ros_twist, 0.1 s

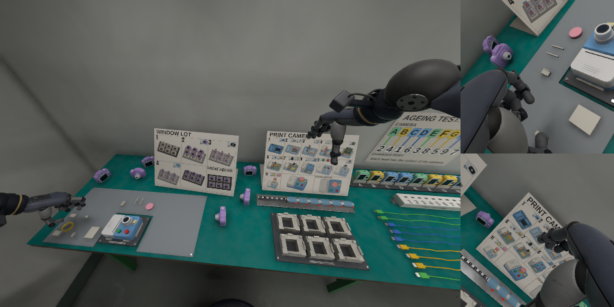R 451 -308 387, 0 0 -100, 100 0 0, 96, tips 15 -12 123, 21 106 124, 4 106 125, -13 107 122, -28 104 102. L 490 556 98, -6 -7 -100, -77 64 0, 26, tips 16 -19 106, 16 -75 108, 6 -44 74, -9 -40 66, -21 -39 59. Base. Camera 134 -9 657, 76 -8 -65, -11 -99 0

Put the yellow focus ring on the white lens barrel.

right_twist: {linear: {x: 0.000, y: 0.000, z: 0.000}, angular: {x: 0.00, y: 0.00, z: 0.00}}
right_gripper: {position: 0.096}
right_thumb: {thumb_x: 0.000, thumb_y: 0.000, thumb_z: 0.000}
right_index: {index_x: 0.000, index_y: 0.000, index_z: 0.000}
right_middle: {middle_x: 0.000, middle_y: 0.000, middle_z: 0.000}
right_ring: {ring_x: 0.000, ring_y: 0.000, ring_z: 0.000}
right_little: {little_x: 0.000, little_y: 0.000, little_z: 0.000}
left_twist: {linear: {x: 0.015, y: 0.140, z: 0.001}, angular: {x: -0.06, y: 0.04, z: 1.77}}
left_gripper: {position: 0.026}
left_thumb: {thumb_x: 0.000, thumb_y: 0.000, thumb_z: 0.000}
left_index: {index_x: 0.000, index_y: 0.000, index_z: 0.000}
left_middle: {middle_x: 0.000, middle_y: 0.000, middle_z: 0.000}
left_ring: {ring_x: 0.000, ring_y: 0.000, ring_z: 0.000}
left_little: {little_x: 0.000, little_y: 0.000, little_z: 0.000}
cmd_vel: {linear: {x: 0.000, y: 0.000}, angular: {z: 0.00}}
